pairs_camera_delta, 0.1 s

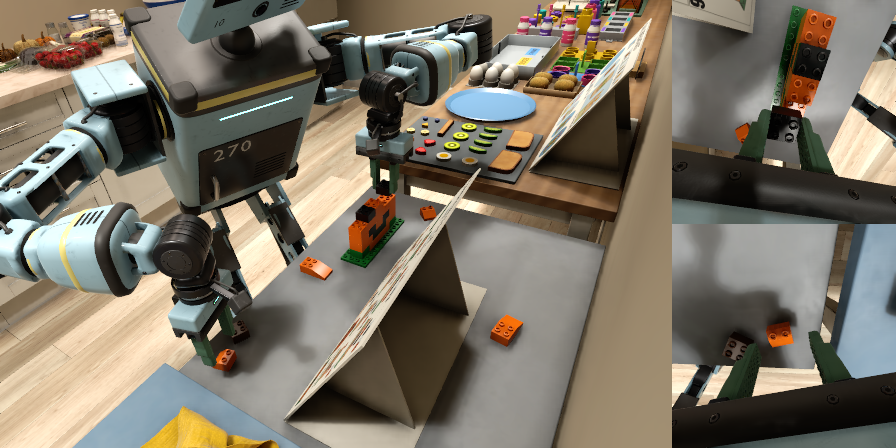R -197 200 762, 9 81 58, -29 58 -76, 55. L 107 -85 993, 8 81 58, -84 -26 47, 31. Base. Camera 652, -8 -81 -58

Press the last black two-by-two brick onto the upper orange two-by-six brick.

R: position x=+0 y=+0 z=+0 | L: position x=-12 y=+2 z=+9 rotation rx=-0.2 ry=-0.6 rz=+0.2 grip=-31 | base forward=+0 left=+0 turn_left=+0.0
